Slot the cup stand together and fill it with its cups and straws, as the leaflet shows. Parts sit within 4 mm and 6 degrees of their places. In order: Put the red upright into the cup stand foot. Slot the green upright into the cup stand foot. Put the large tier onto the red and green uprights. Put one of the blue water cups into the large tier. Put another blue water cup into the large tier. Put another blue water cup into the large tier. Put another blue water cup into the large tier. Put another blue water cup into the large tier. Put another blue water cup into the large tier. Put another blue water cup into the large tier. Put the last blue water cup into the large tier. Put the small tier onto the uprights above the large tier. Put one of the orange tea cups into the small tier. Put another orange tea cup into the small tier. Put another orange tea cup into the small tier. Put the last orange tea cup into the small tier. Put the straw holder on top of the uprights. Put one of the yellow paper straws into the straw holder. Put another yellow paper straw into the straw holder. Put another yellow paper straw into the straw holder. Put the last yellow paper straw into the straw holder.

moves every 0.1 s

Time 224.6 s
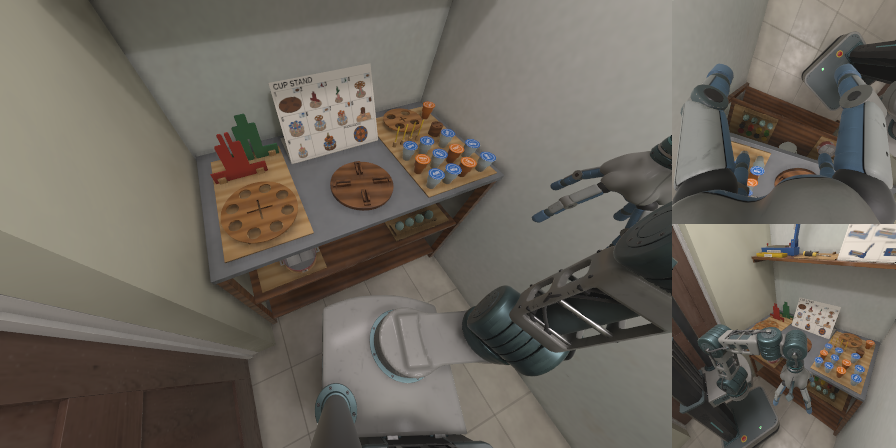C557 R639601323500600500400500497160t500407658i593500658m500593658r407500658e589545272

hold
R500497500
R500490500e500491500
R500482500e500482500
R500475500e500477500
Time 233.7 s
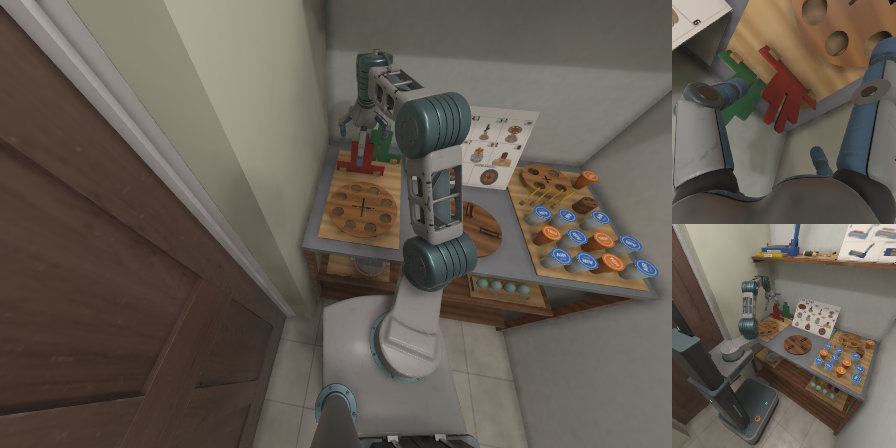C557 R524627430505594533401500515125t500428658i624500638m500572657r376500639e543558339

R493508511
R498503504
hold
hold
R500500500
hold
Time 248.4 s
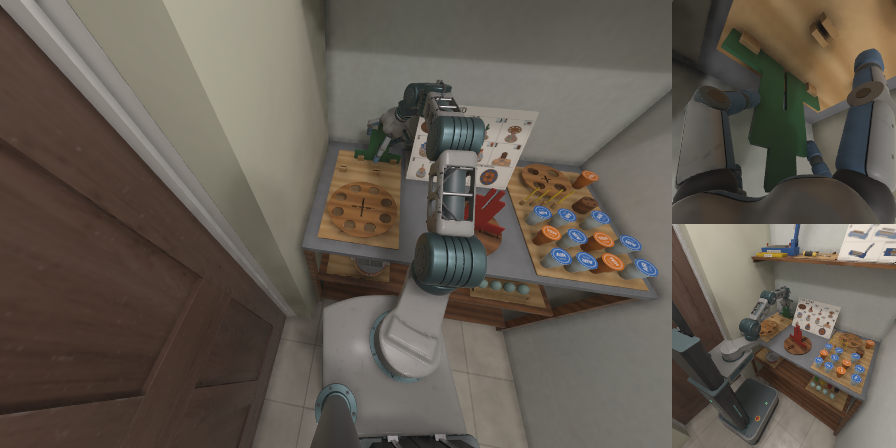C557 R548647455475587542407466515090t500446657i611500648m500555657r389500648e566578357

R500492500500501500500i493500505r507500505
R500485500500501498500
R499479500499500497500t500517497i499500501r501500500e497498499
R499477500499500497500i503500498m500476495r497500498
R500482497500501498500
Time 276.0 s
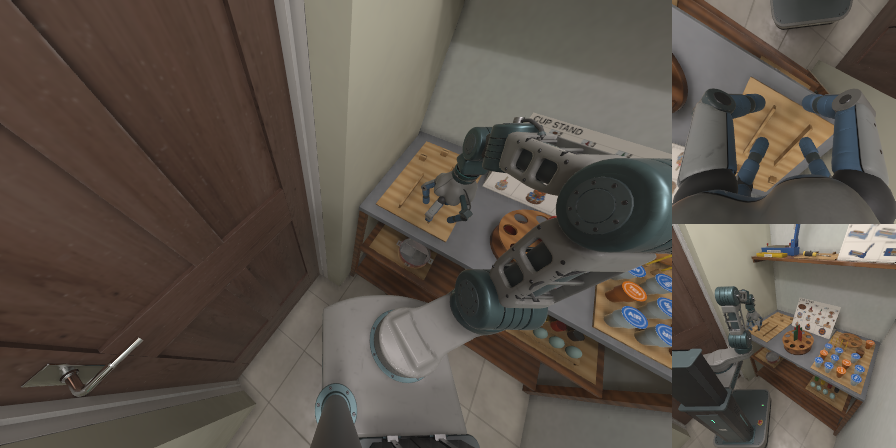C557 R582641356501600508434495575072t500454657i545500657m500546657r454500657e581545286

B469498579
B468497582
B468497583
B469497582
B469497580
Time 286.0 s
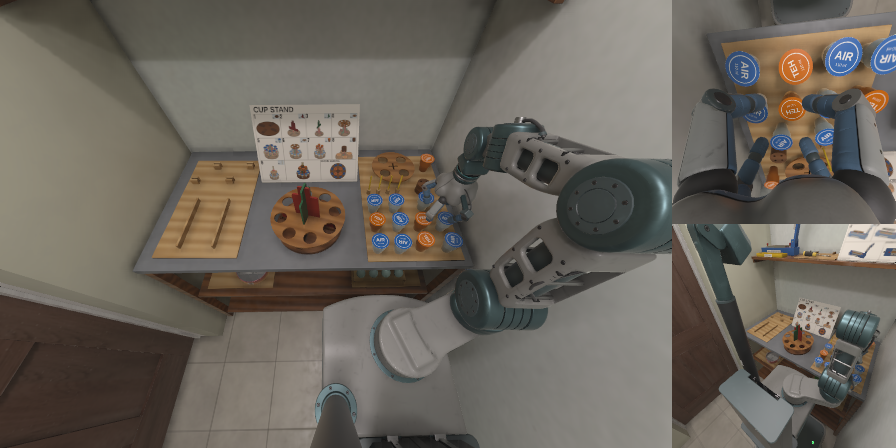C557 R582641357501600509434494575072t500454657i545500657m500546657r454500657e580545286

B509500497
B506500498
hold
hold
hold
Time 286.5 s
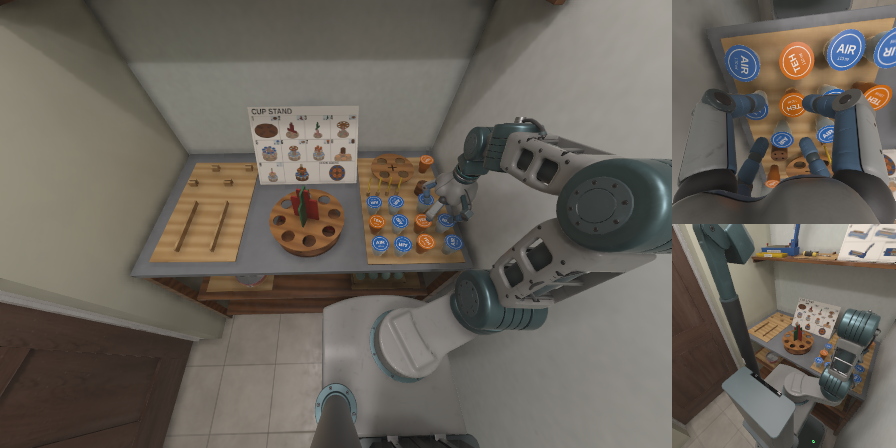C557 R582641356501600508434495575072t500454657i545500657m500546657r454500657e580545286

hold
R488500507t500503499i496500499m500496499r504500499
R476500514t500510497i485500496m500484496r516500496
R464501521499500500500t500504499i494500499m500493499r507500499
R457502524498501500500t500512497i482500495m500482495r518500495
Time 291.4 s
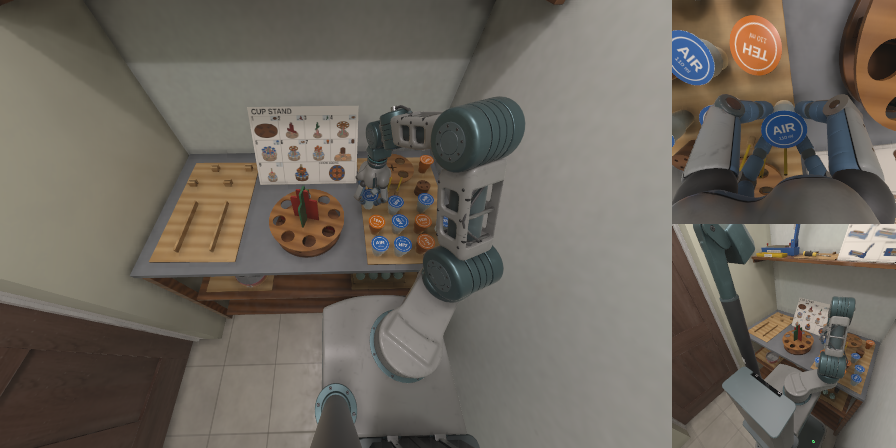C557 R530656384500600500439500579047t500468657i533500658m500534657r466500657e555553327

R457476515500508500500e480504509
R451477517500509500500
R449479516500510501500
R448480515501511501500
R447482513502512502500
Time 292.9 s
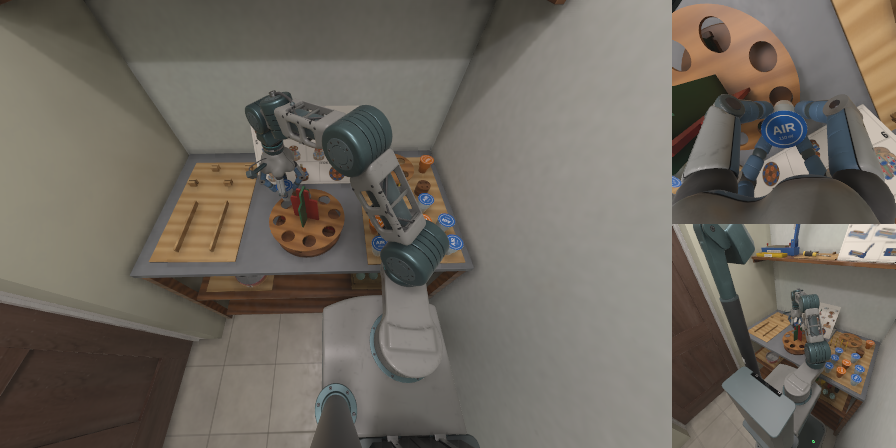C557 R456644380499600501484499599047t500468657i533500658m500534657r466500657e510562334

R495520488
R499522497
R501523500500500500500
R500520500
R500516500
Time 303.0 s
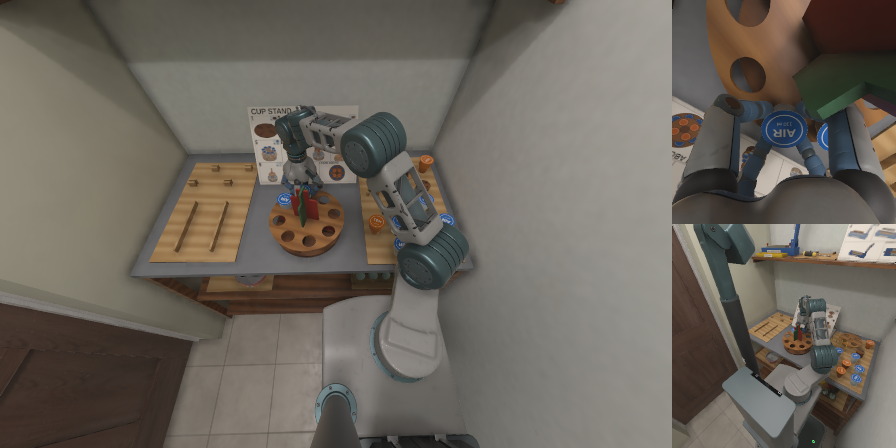C557 R471657388500600500401500510048t500467657i533500657m500534657r467500657e519568339

hold
Rt500501500i497500499m500497499r503500499
R501499500t500499500i499500500m500499500r501500500
R501498500t500498500i502500500m500502500r498500500
R500497500t500496500i504500500m500505500r496500500
R500494500t500494500i507500500m500506500r494500500
R500490500i507500500m500505500r494500500
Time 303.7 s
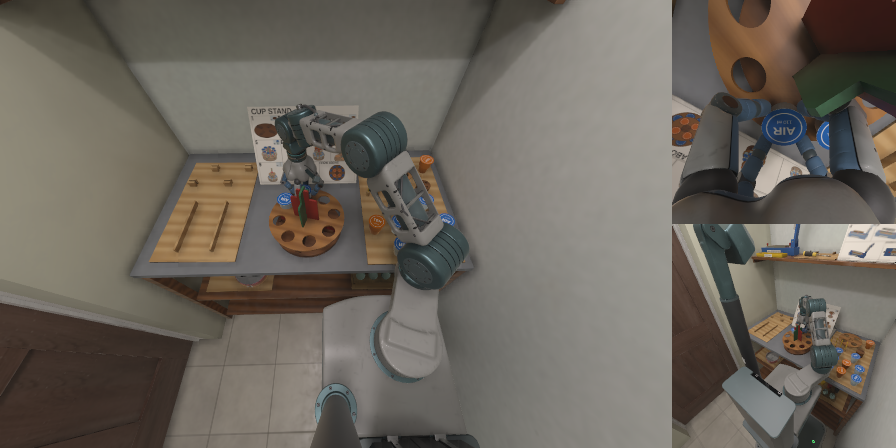C557 R471655388500600500401500510057t500463657i538500658m500538657r462500658e519567339

R500484500r495500500
R501480501i501500500m500501500r498500500
R505477505r501500500
R511475511500501500500r501500500
R524477516500503500500i499500500
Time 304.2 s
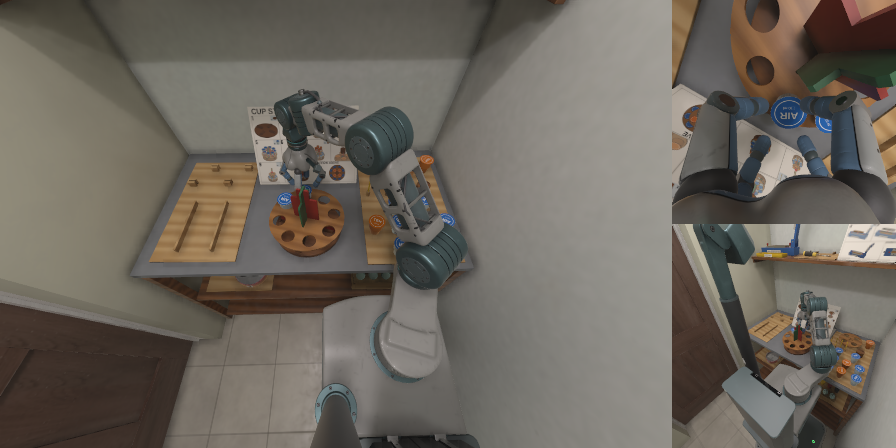C557 R473645390500600500401500511062t500460657i541500658m500541657r459500658e521564338

R536480516500506500500
R547485508500509500500
R553490498500510500500
R555495489500512499500
R554498483499513499500
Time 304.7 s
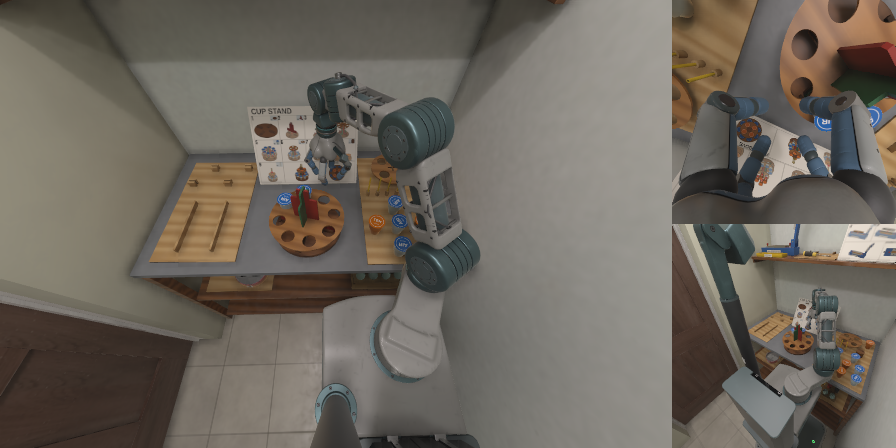C557 R497638393500600501404500526062t500460657i541500658m500541657r459500658e537558334

R552501478499513500500
R551503475500514500500
R550505473500514500500
R549506472499514500500
R548507471499513500500
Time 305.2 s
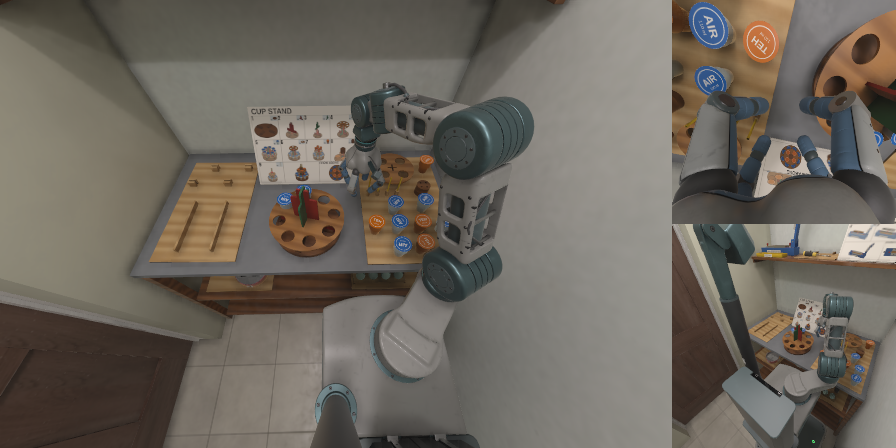C557 R523640380500600501413500549062t500460657i541500658m500541657r459500658e555550319

R548508470499513500500
R548510470500512500500
R547511471500510500500
R546514473499509499500
R542517476499507499500e520500481
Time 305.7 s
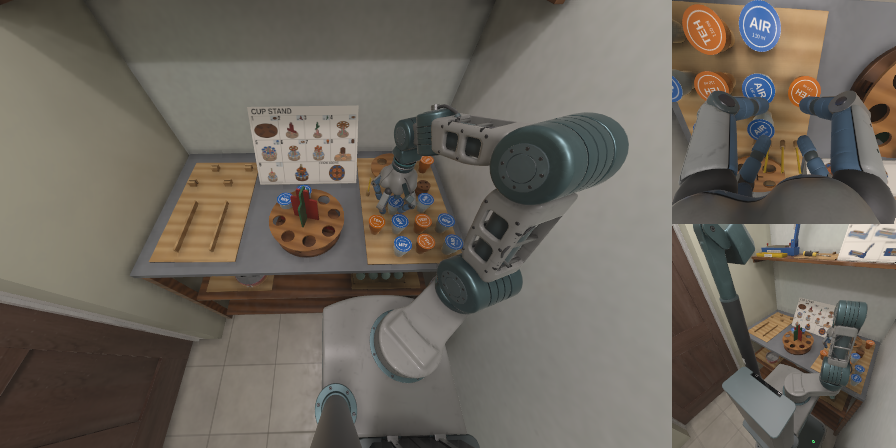C557 R548646365500600501425499566062t500460657i541500658m500541657r459500658e569546304

R531520484
R520519490500501500500
R508512497
R502505500
hold
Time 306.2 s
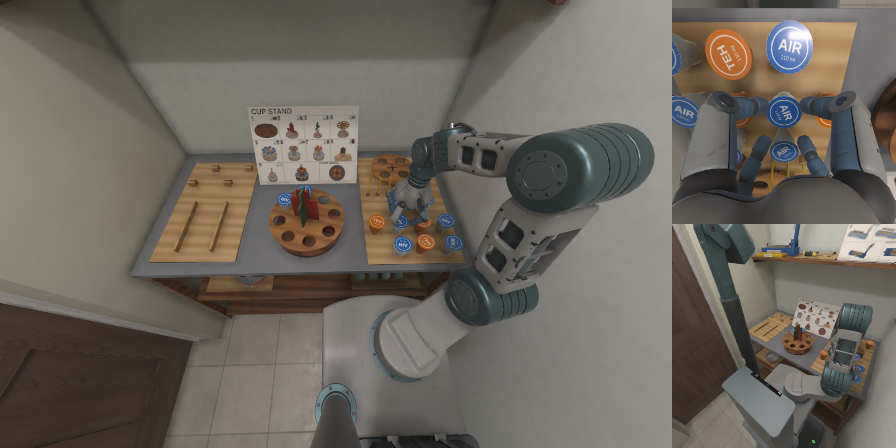C557 R558653360500600500427500568062t500460657i541500658m500541657r459500658e573547302

hold
hold
hold
R499508500t500493500i506500500m500506500r494500500
R499517500i507500500r493500500
R499521500t500494500
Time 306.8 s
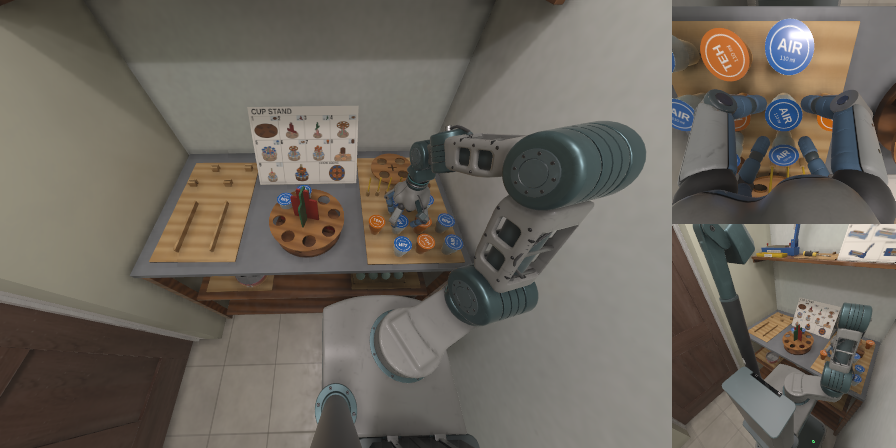C557 R557657360500600500427500568071t500455657i545500658m500545658r455500658e572548304

R500519500m500503500
R500516500
R500513500
R500508500
hold
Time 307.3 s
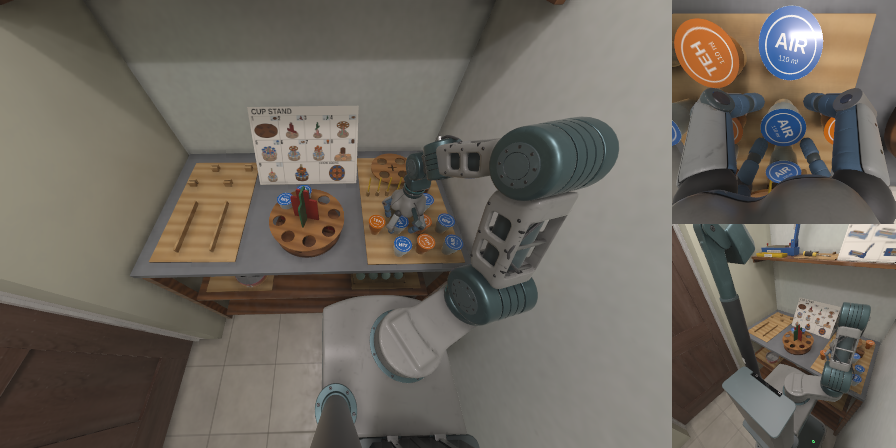C557 R557664360500600500427500568076t500453657i547500658m500547658r452500658e571550309

hold
hold
Rt500512500i488500500m500488500r512500500
hold
Rt500512500i487500500m500488500r513500500
Rt500512500i487500500m500487500r513500500
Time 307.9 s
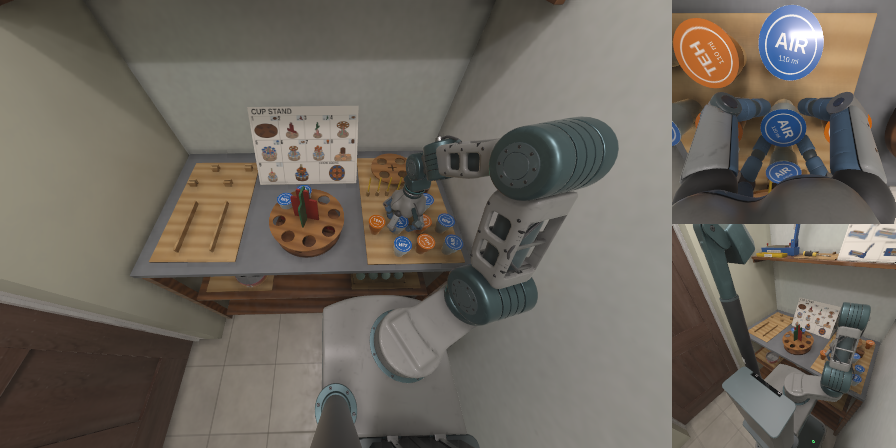C557 R557664360500600500427500568053t500464657i537500658m500537658r463500658e571550309

Rt500502500i496500499m500496499r504500499
Rt500503498i494500497m500494497r506500497
hold
Ri495500498m500495498r505500498
R500499500
hold
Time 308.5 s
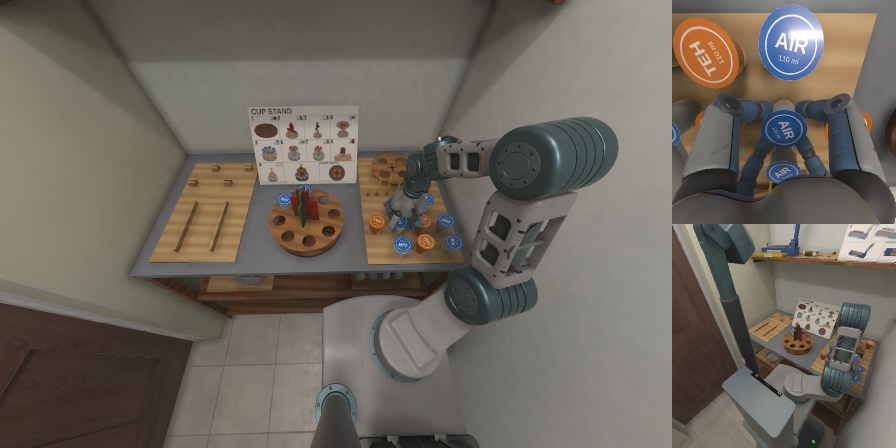C557 R557664360500600500427500568048t500467657i533500657m500534657r466500657e571550309

R500494500
R500484500
R496472500
R490462499
R479459496
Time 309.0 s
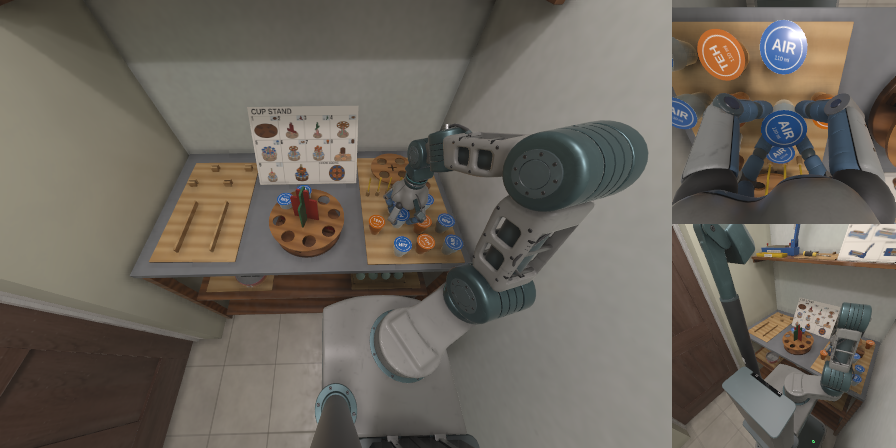C557 R554652360500600501427500569048t500467657i533500657m500534657r466500657e572547303

R468460494
R460465491499501500500
R456470489
R453475488
R451479487
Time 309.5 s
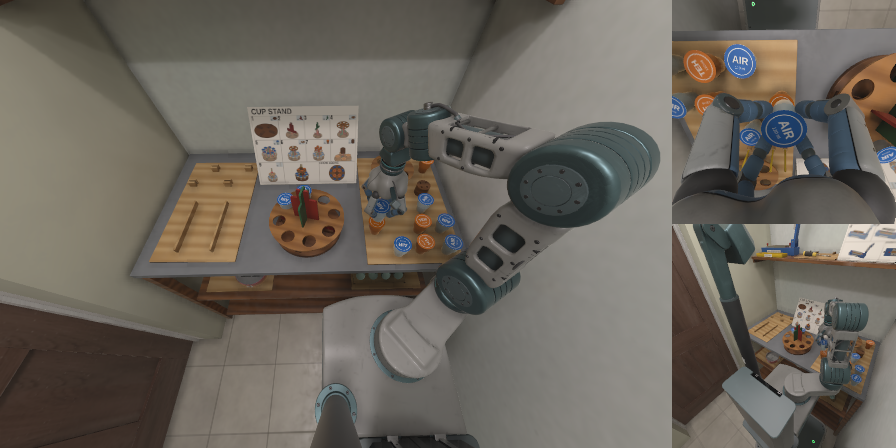C557 R533635354500600500428500569048t500467657i533500657m500534657r466500657e569545297

R449482487
R449483487500501501500
R449485487
R448487488
R447489489501500502500
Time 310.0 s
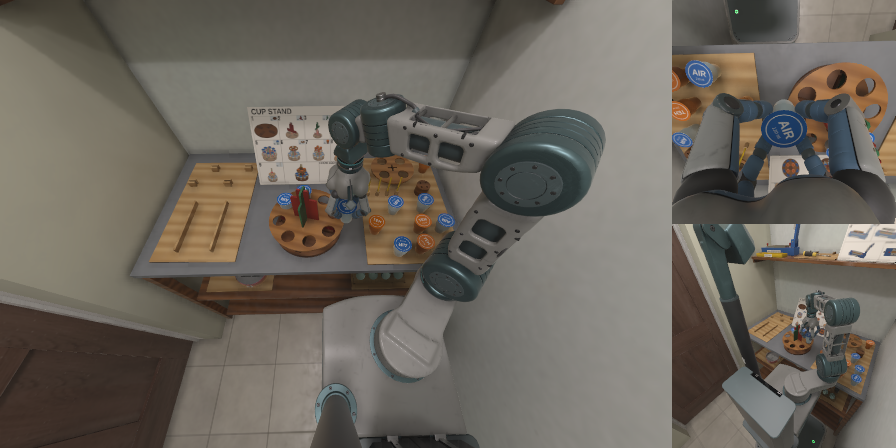C557 R506627348500600501429499570048t500467657i533500657m500534657r466500657e561545301

R447491490502501503500
R448493490503501506500
R447495492504500509500
R447498495505500510500
R447502499505500511500
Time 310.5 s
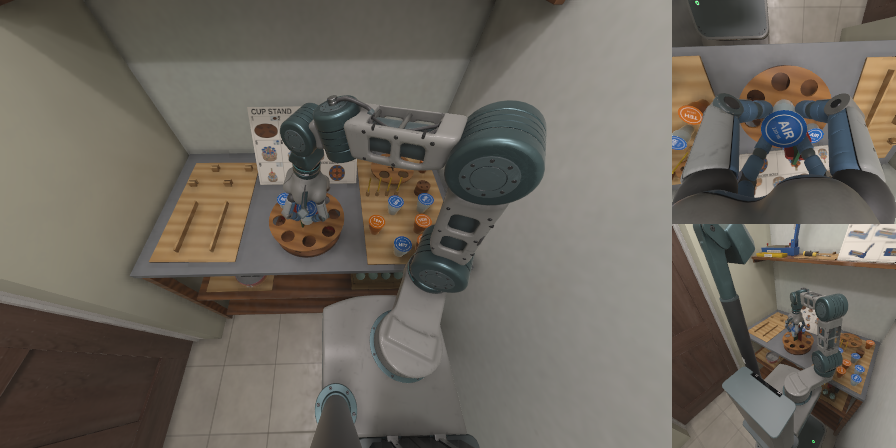C557 R478625344488599508430486570048t500467657i533500657m500534657r466500657e550545306

R447507506504501508500
R450511513501501503500e458511518
R454518521498500497500e449517524
R462524527497500494500
R471530531496500493500
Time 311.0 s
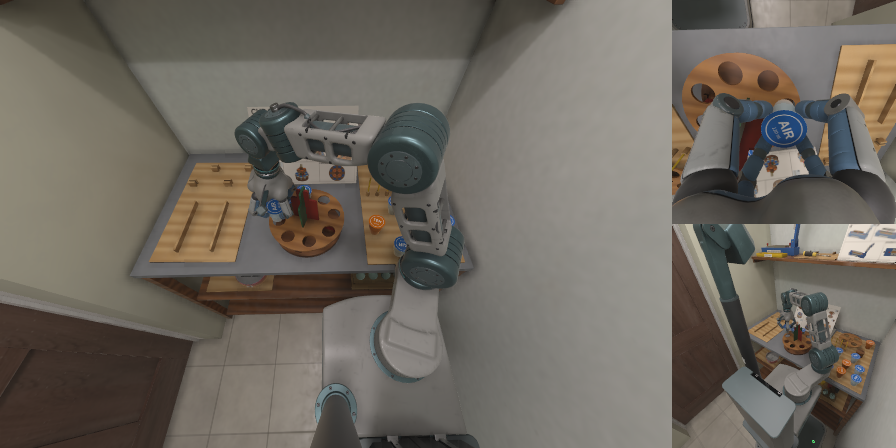C557 R454634352490599506431488571048t500467657i533500657m500534657r466500657e527552316

R481535530495500491500
R490536523495500491500
R496535512497500494500
R499530504
R501525501
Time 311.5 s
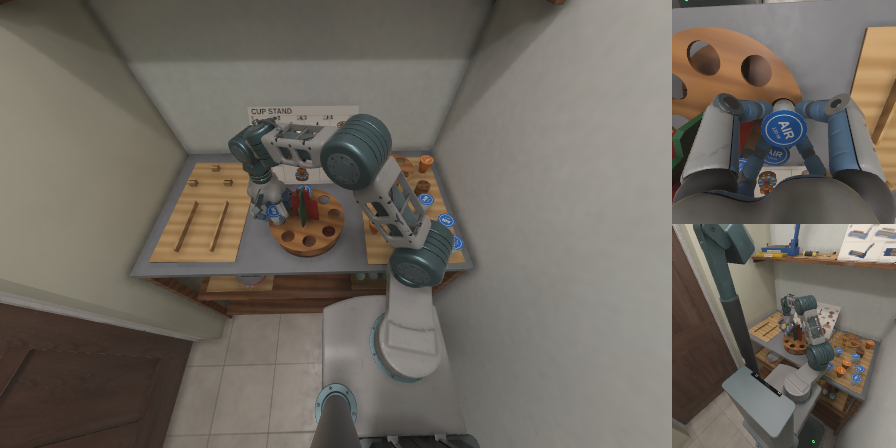C557 R450651360500600500430500571048t500467657i533500657m500534657r466500657e510562326

R501520500
R500515499
R500508500
hold
hold
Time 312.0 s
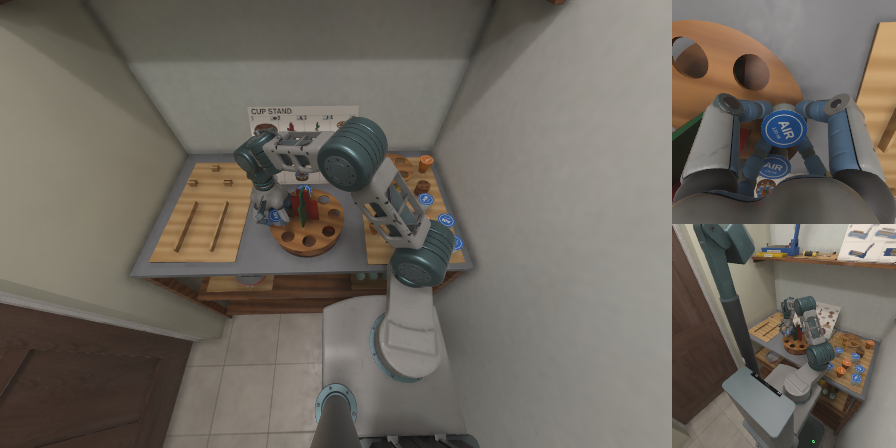C557 R450657360500600500430500571048t500467657i533500657m500534657r466500657e508564327

hold
Rt500502500i497499499m500496499r504499499
R500499500t500501500i499500500m500499500r501500500
R500498500t500499500i501500500m500501500r499500500
R500497500t500497500i503500500m500503500r497500500
R500494500t500495500i505500500m500505500r495500500
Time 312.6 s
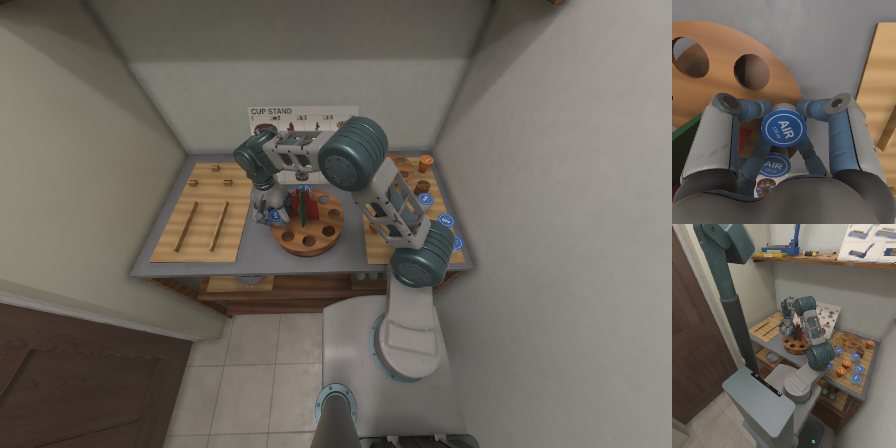C557 R450656360500600500430500571053t500464657i536500657m500536657r464500657e509563327

R500489500i504500500m500504500r496500500
R500484499
R500479500
R501472501i501500500r499500500
R502464503501500501500t500499500m500501500
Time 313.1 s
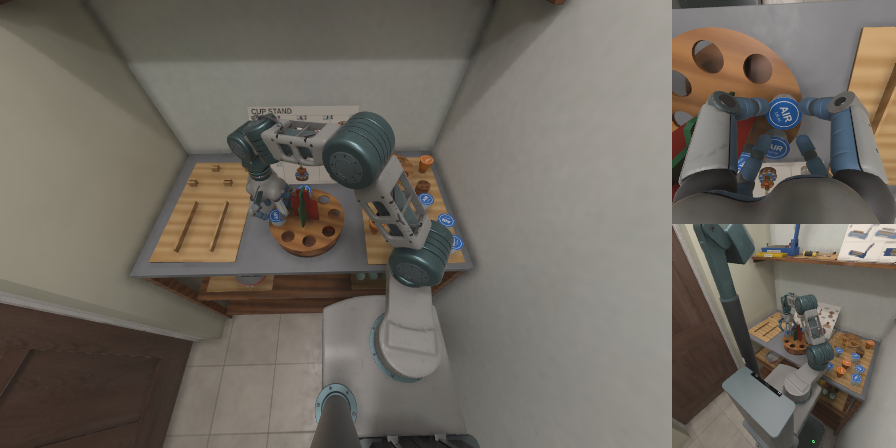C557 R450645360500600501430499571059t500461657i539500657m500539657r461500657e511560326

R505456507502500503500i501500500r499500500
R509451512503500505500i501500500
R516452518503500505500t500499500
R524458523503500504500
R533469525503499502500e526495500
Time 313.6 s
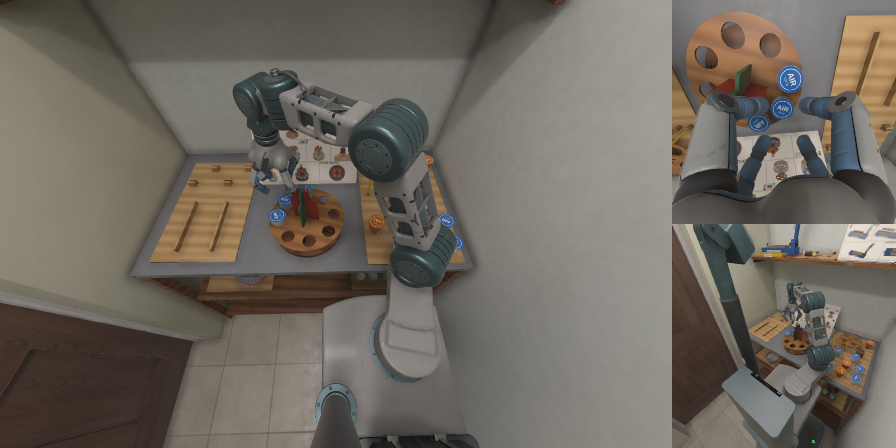C557 R458622369492599506430490571061t500460657i540500657m500540657r460500657e521554323

R541480525
R548491521500499498500
R551499516499499497500
R553505510497499496500
R555509506496500495500
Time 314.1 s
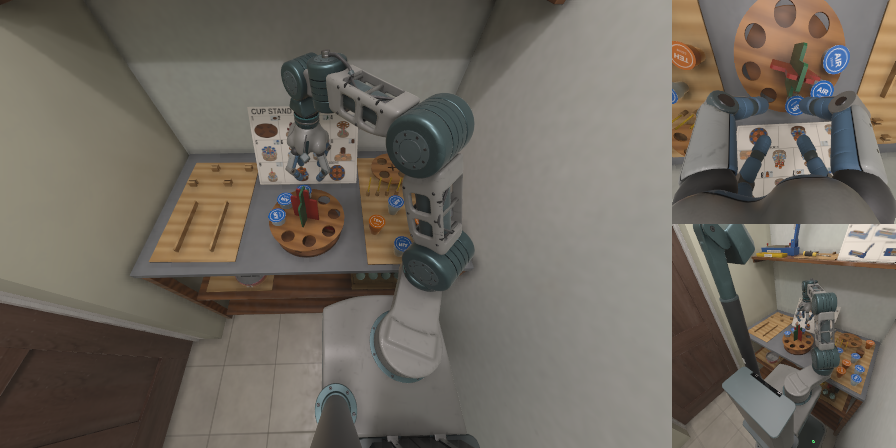C557 R484619378496600504428494570061t500459657i540500657m500540657r460500657e536551323

R555513503496500496500
R554515500497499497500
R554516498498499498500
R553518498
R552519498499500499500
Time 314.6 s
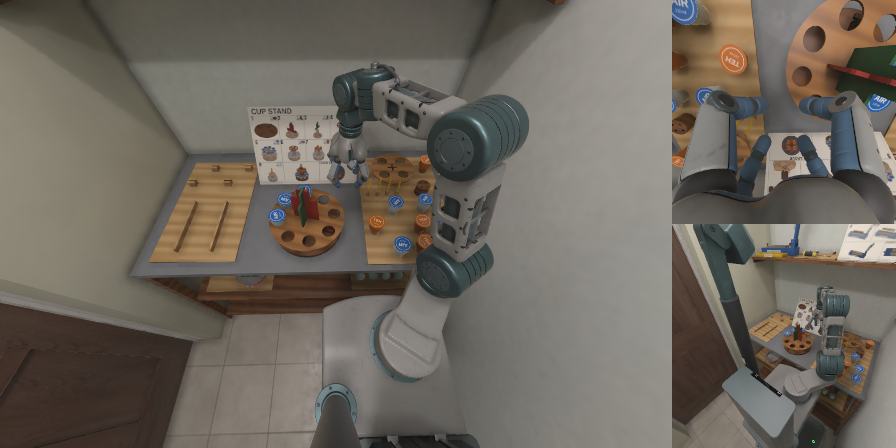C557 R512628378499600500428499569061t500459657i540500657m500540657r460500657e550549319

R552520498
R552521499500499499500
R552522500
R551523502
R550524504e520505500
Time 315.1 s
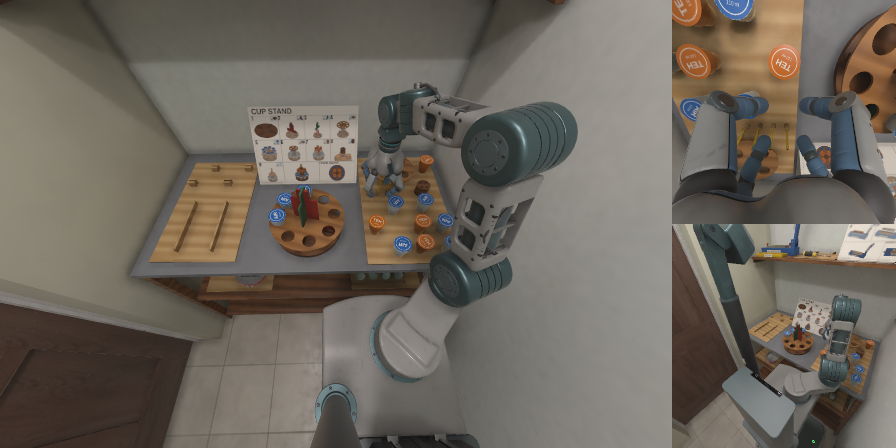C557 R539640378500600500427500568061t500459657i540500657m500540657r460500657e562549315

R548527507
R544528508
R533526509
R521522507
R510514504
